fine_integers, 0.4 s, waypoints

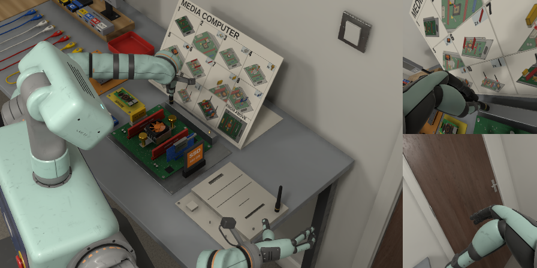R 439 -177 257, 72 60 -34, 67 -73 11, 81, tips 13 -10 103, 18 89 104, 3 90 105. L 496 496 83, 0 0 -100, -48 -88 0, 1, tips 13 -33 104, 18 -47 106, 3 -46 105. Base. Camera -85 -733 1306, 34 61 -72, 88 -48 1
43921,-17674,25724,-21464,-9303,-15676,8060,1259,-1033,10330,1784,8897,10428,338,8962,10529,49639,49631,8316,30430,-7708,63,91,1335,-3278,10445,1785,-4687,10603,324,-4569,10519,0,0,0

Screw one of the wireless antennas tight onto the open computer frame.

43929,-17649,25727,-21464,-9291,-15685,8060,1258,-1031,10331,1785,8895,10429,337,8960,10529,49314,49662,8179,24231,-19860,-121,0,1384,-4420,10028,1680,-3586,10136,377,-4248,10322,-1,-4,0
